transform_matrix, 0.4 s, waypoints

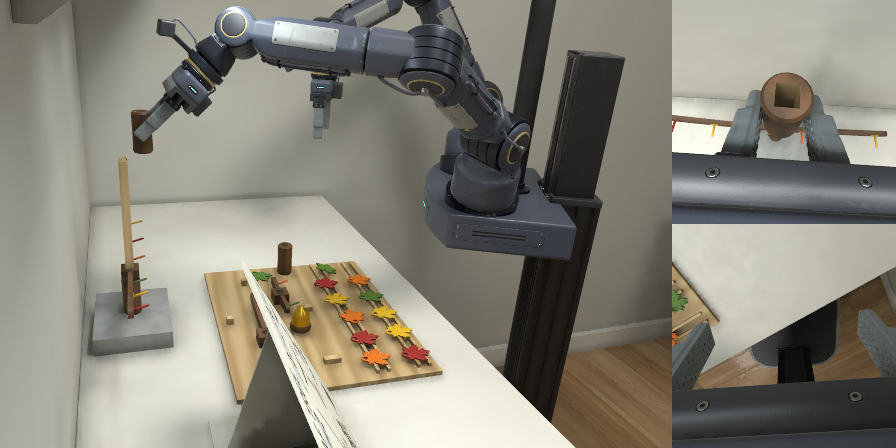R 446 4 286, 0 0 -100, 0 -100 0, 110. L 671 514 366, 64 31 -71, 43 -90 0, 30. Base. Camera 252 1440 591, 9 -93 -36, -99 -12 6
right matrix: 1.000 -0.001 -0.001 0.446 -0.001 -1.000 -0.002 0.004 -0.001 0.002 -1.000 0.286; gripper: 0.110
left matrix: 0.637 0.432 0.639 0.671 0.304 -0.902 0.306 0.514 0.708 -0.001 -0.706 0.366; gripper: 0.030
base: 0.000 0.000 0.000

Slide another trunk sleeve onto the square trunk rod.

right matrix: 1.000 -0.001 0.000 0.446 -0.001 -1.000 -0.002 0.004 0.000 0.002 -1.000 0.286
left matrix: 0.633 0.432 0.642 0.702 0.305 -0.902 0.306 0.528 0.711 0.002 -0.703 0.358; gripper: 0.020
